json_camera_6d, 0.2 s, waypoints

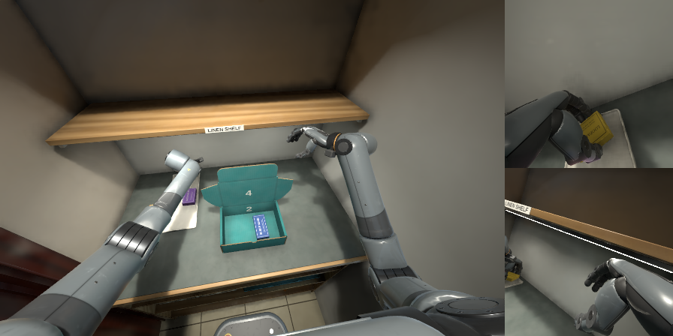R 165 -81 651, -49 40 78, -34 -91 25, 52, tips 17 13 123, 27 81 125, 6 81 125, -16 81 121. L -336 33 864, -2 69 72, 50 63 -59, 50, tips 17 -16 124, 27 -83 125, 6 -83 125, -16 -81 121. Base. Camera 1524, 0 -71 -70
{"right": {"position": [0.165, -0.081, 0.651], "rotation": [-0.804, 0.139, -0.579, -0.337, -0.908, 0.250], "gripper": 0.052, "thumb": [0.017, 0.013, 0.123], "index": [0.027, 0.081, 0.125], "middle": [0.006, 0.081, 0.125], "ring": [-0.016, 0.081, 0.121]}, "left": {"position": [-0.336, 0.033, 0.864], "rotation": [0.863, -0.352, 0.362, 0.504, 0.629, -0.592], "gripper": 0.050, "thumb": [0.017, -0.016, 0.124], "index": [0.027, -0.083, 0.125], "middle": [0.006, -0.083, 0.125], "ring": [-0.016, -0.081, 0.121]}, "base": [0.000, 0.000, 0.000]}

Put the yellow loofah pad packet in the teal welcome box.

{"right": {"position": [0.165, -0.081, 0.650], "rotation": [-0.804, 0.140, -0.578, -0.337, -0.908, 0.249], "gripper": 0.052, "thumb": [0.017, 0.012, 0.123], "index": [0.026, 0.081, 0.125], "middle": [0.006, 0.081, 0.125], "ring": [-0.016, 0.080, 0.121]}, "left": {"position": [-0.330, 0.025, 0.817], "rotation": [0.889, -0.319, 0.329, 0.458, 0.646, -0.610], "gripper": 0.035, "thumb": [0.018, -0.026, 0.123], "index": [0.026, -0.076, 0.125], "middle": [0.006, -0.080, 0.124], "ring": [-0.016, -0.079, 0.121]}, "base": [0.000, 0.000, 0.000]}
